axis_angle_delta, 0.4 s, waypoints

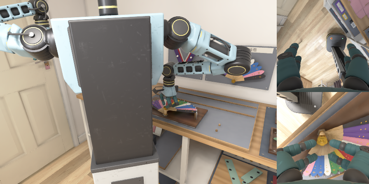R 250 -275 850, 0 0 -100, 99 12 0, 25, tips 19 -20 109, 19 21 109, -19 20 109, -19 -20 109. L 363 307 1166, 0 0 -100, 0 -100 0, 112, tips 19 66 131, 19 -66 131, -19 -66 131, -19 66 131. Base. Camera -574 8 1322, 91 -13 -40, -16 -99 -5

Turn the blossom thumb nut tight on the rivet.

right position: 1.5 1.2 0.0; rotation: 0.01 0.01 1.00 64.0; gripper: 2.5; thumb: 0.0 0.0 0.0; index: 0.0 -0.1 0.0; middle: 0.0 0.0 -0.1; ring: 0.0 0.0 0.0
left position: 0.0 0.0 0.0; rotation: -0.66 0.75 -0.02 0.1
base: 0.0 0.0 0.0
